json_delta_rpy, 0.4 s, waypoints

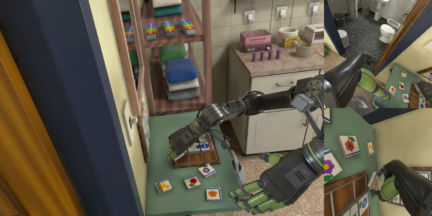R 517 -322 53, 32 -49 -81, 84 54 0, 28, tips 15 17 124, 15 75 125, 7 45 63, -10 43 56, -22 42 51. L 389 38 285, 29 -69 -66, -77 -58 27, 96, tips 15 12 123, 21 -106 124, 4 -106 125, -13 -107 122, -28 -104 102. Base. Camera 574 415 738, -3 -84 -54, -99 12 -12

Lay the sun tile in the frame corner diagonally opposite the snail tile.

{"right": {"position": {"x": -17.6, "y": -2.8, "z": -1.2}, "rotation": {"roll": -0.3, "pitch": 0.1, "yaw": -28.3}, "grip": 0.13, "thumb": {"thumb_x": 0.7, "thumb_y": 10.7, "thumb_z": -1.4}, "index": {"index_x": 1.1, "index_y": -9.7, "index_z": -1.4}, "middle": {"middle_x": 0.0, "middle_y": -0.5, "middle_z": 0.6}, "ring": {"ring_x": -0.1, "ring_y": 0.2, "ring_z": -0.1}, "little": {"little_x": 0.3, "little_y": 0.0, "little_z": -0.1}}, "left": {"position": {"x": -0.2, "y": 0.3, "z": -0.2}}, "base": {"forward": -0.3, "left": 0.0, "turn_left": 0.0}}
